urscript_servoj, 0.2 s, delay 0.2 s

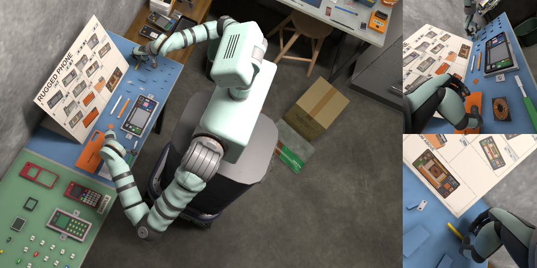R joints 25 47 -42 110 41 -81 79, 460 -216 826, 0 0 -100, 100 0 0, 5, tips 15 27 91, 15 52 92, 6 36 62. L joints 10 48 -23 122 -149 75 150, 375 197 862, 0 0 -100, -64 76 0, 14, tips 14 -21 91, 14 -58 92, 5 -36 62. Torso joints 295. Base. Camera 80 625 2297, -1 -40 -92, -91 -38 17
servoj([0.4383, 0.8169, -0.7302, 1.9257, 0.7179, -1.4058, 1.3729]) # right
rq_move(240) # right
set_thumb([0.015, 0.027, 0.091]) # right
set_index([0.015, 0.052, 0.092]) # right
set_middle([0.006, 0.036, 0.062]) # right
servoj([0.1779, 0.8357, -0.4001, 2.1304, -2.5966, 1.3111, 2.6187]) # left
rq_move(210) # left
set_thumb([0.014, -0.021, 0.091]) # left
set_index([0.014, -0.058, 0.092]) # left
set_middle([0.005, -0.036, 0.062]) # left
set_torso([0.295])
set_base([0.000, 0.000, 0.0000])

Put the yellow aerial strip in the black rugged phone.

servoj([0.4374, 0.8126, -0.7326, 1.9238, 0.7125, -1.4052, 1.3738]) # right
rq_move(241) # right
set_thumb([0.014, 0.026, 0.091]) # right
servoj([0.1805, 0.8359, -0.4035, 2.1330, -2.6080, 1.3178, 2.6262]) # left
set_thumb([0.014, -0.020, 0.091]) # left
set_base([0.000, 0.000, 0.0004])
